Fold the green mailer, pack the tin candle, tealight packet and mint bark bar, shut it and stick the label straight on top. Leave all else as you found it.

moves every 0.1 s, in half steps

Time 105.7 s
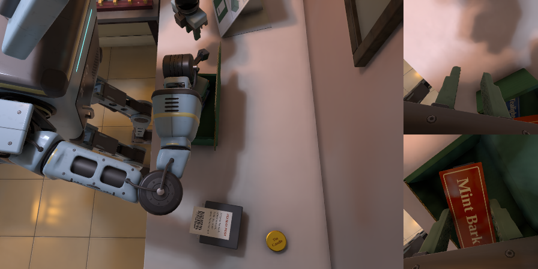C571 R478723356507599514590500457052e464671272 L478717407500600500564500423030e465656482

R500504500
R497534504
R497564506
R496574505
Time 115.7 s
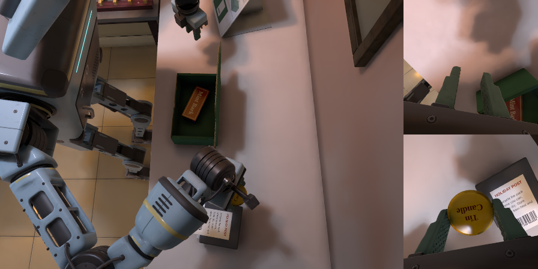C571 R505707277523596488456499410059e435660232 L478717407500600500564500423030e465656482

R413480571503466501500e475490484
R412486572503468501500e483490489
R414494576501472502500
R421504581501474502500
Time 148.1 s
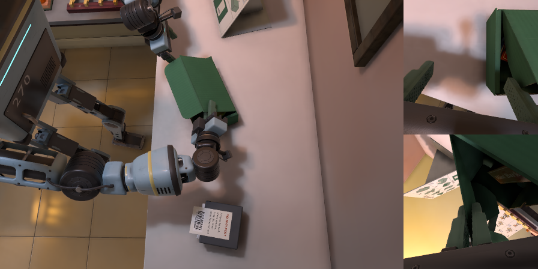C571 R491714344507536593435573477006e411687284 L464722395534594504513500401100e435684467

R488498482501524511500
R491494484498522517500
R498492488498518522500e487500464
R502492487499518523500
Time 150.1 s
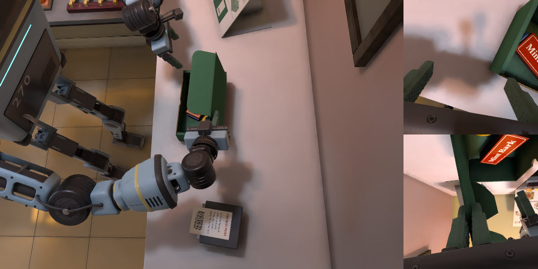C571 R494707334516550585402519508006e409682271 L466723394535594503509500400101e435684467

L561520483501526493500
L559522482499526494500
L551528489500518496500
L542534493499510498500
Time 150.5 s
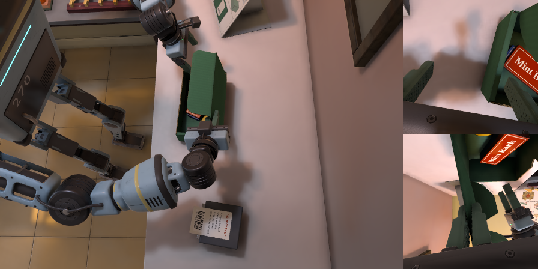C571 R494707334516550585402519508006e409682271 L479728390539592497491500400101e436685465

L535536497
L530536500
L525534500
L521532500e501504493
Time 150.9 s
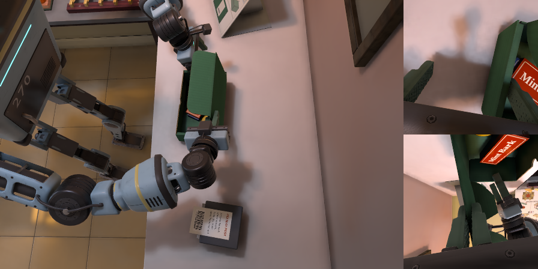C571 R494707334516550585402519508006e409682271 L486736390539592496489500401101e436687463

L517530502
L514528501
L510528502
L509524500
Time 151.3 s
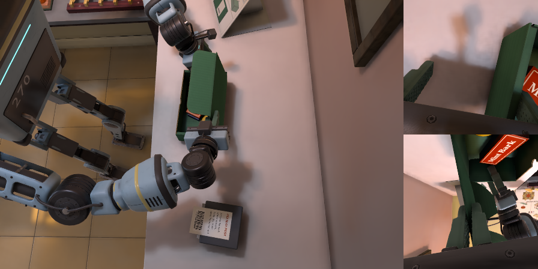C571 R494707334517550585402519508006e409682271 L489742390539592495489499401101e436689462

L507524501
L504524500
L501516493
L497504486
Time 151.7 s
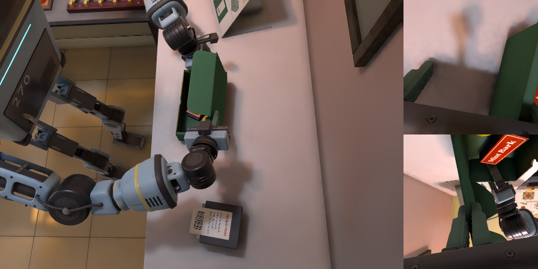C571 R494707334517550585402519508006e409682271 L490747389539592495489500401100e436691461

L494500480
L493496483
L489478497
L481458508
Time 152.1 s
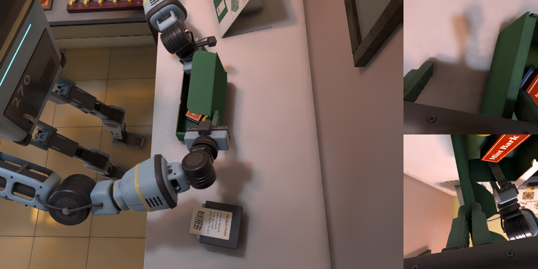C571 R494707334516550585402519508006e409682271 L488745387539592496489500401101e436691459

L473442512
L465434512500498500496e503472523
L463430511496494502500e503470523
L462430509491488505484e498474522
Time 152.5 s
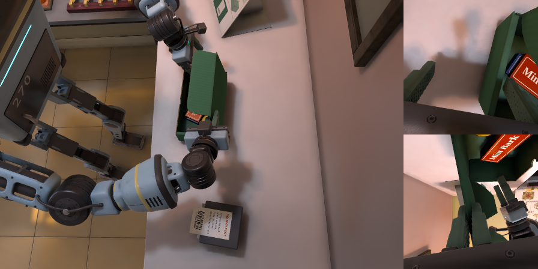C571 R494707334517550585402519508006e409682271 L481731389539592495491499400097e436685465

L465434512480472509500e492478523
L468442513471456513483e486482528
L473448512467450515500
L479452511467454515500
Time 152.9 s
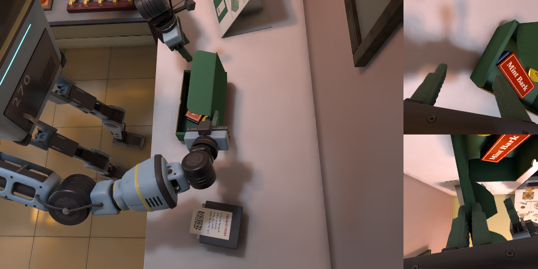C571 R494707334517550585402519508006e409682271 L473717392533593487521479404065e433681471

L486474508481472510500
L495492503493490504500
hold
hold
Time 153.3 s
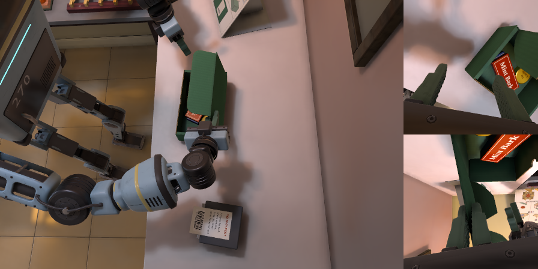C571 R494707334516550585402519508006e409682271 L471714393531594482534472410065e431680474

hold
hold
R489508501499500485500 L503492496491480509497
R477512503497500470500 L502482495482460517496
R470514503496500463500 L501476493478452519500
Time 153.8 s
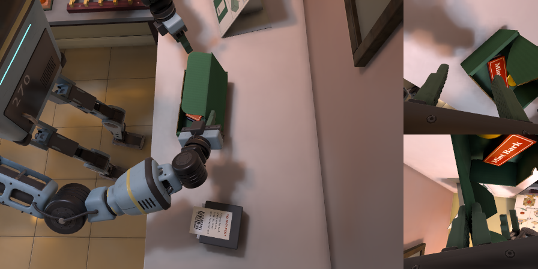C571 R491708334525548584406534508006e405686266 L472711392527594480553468422061e432681473

R470516503494500464500 L502476495478452519500
R472518503494498464500e458534464 L502478495479454520500
R474520503494498464500 L502480490477454521497e502498499
R474520503494498464500 L502478483478454519500e504498495
